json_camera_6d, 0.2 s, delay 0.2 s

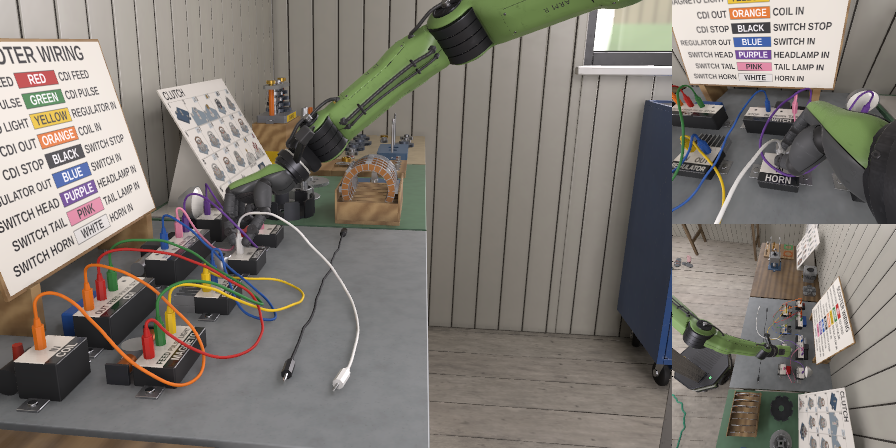R -157 23 1025, -16 95 -29, -96 -8 27, 1, tips 15 35 124, 16 57 125, 7 45 63, -10 43 55. Base. Camera 358, 0 -96 -28
{"arm": {"position": [-0.157, 0.023, 1.025], "rotation": [-0.228, -0.318, -0.920, -0.961, -0.077, 0.265], "gripper": 0.001, "thumb": [0.015, 0.035, 0.124], "index": [0.016, 0.057, 0.125], "middle": [0.007, 0.045, 0.063], "ring": [-0.010, 0.043, 0.055]}, "base": [0.000, 0.000, 0.000]}

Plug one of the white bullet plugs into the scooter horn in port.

{"arm": {"position": [-0.157, 0.022, 1.025], "rotation": [-0.228, -0.318, -0.921, -0.961, -0.078, 0.265], "gripper": 0.007, "thumb": [0.016, 0.031, 0.124], "index": [0.016, 0.061, 0.125], "middle": [0.007, 0.045, 0.063], "ring": [-0.010, 0.043, 0.056]}, "base": [0.000, 0.000, 0.000]}
